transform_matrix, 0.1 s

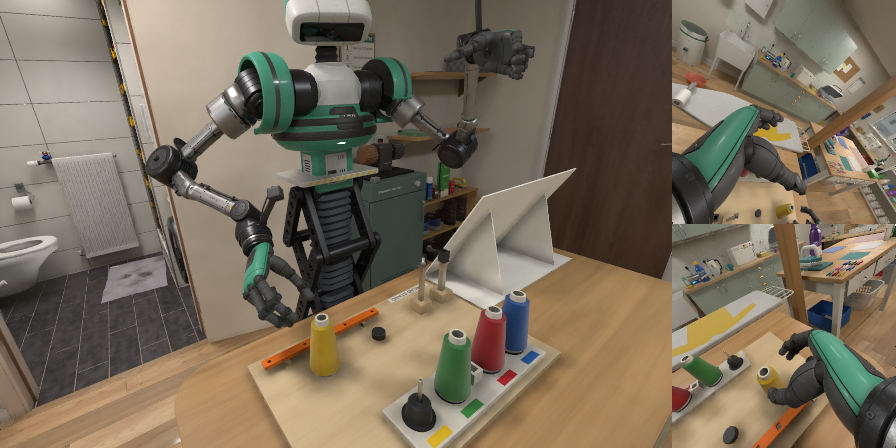R 411 -350 138, 64 43 -63, 56 -83 0, 55, tips 15 12 125, 24 82 126, 7 82 125, -10 40 66, -21 39 60. L 468 24 531, 16 -94 -29, -98 -18 4, 96, tips 15 12 123, 21 -106 124, 4 -106 125, -13 -107 122, -28 -104 102. Base. Camera 842 -545 464, -78 51 -36, 56 83 -5
right matrix: 0.524 0.563 0.639 0.411 0.357 -0.827 0.435 -0.350 0.773 0.001 -0.634 0.138; gripper: 0.055; thumb: 0.015 0.012 0.125; index: 0.024 0.082 0.126; middle: 0.007 0.082 0.125; ring: -0.010 0.040 0.066; little: -0.021 0.039 0.060
left matrix: 0.091 -0.982 0.163 0.468 -0.276 -0.182 -0.944 0.024 0.957 0.041 -0.288 0.531; gripper: 0.096; thumb: 0.015 0.012 0.123; index: 0.021 -0.106 0.124; middle: 0.004 -0.106 0.125; ring: -0.013 -0.107 0.122; little: -0.028 -0.104 0.102
base: 0.000 0.000 0.000

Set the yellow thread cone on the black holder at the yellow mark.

right matrix: 0.523 0.570 0.634 0.422 0.368 -0.822 0.435 -0.343 0.769 0.006 -0.640 0.125; middle: 0.006 0.082 0.125; ring: -0.010 0.040 0.065
left matrix: 0.091 -0.982 0.163 0.468 -0.276 -0.182 -0.944 0.024 0.957 0.041 -0.288 0.532
